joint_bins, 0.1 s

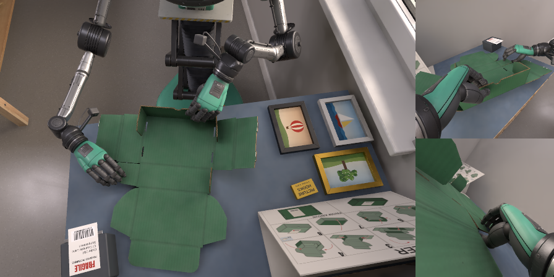R joints 48 22 -12 54 101 -59 -82, 681 -179 850, 38 54 -75, 43 61 67, 24, tips 15 27 124, 21 66 125, 4 67 125, -12 67 122, -28 69 109. L joints 34 25 -25 123 37 -78 47, 501 33 953, 3 -51 -86, -99 11 -10, 0, tips 17 -45 123, 21 -56 126, 3 -54 125, -12 -53 121, -28 -52 109. Torso joints 225. Base. Camera 881 112 1626, -40 -3 -92, -8 100 0

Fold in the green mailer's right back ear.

128 128 128 128 128 128 128 63 128 128 128 128 128 128 128 128 128 128 128 128 128 128 128 119 130 126 127 124 138 126 0 128 128 128 128 128 128 128 128 128 128 128 128 128 128 128 128 128 128 128
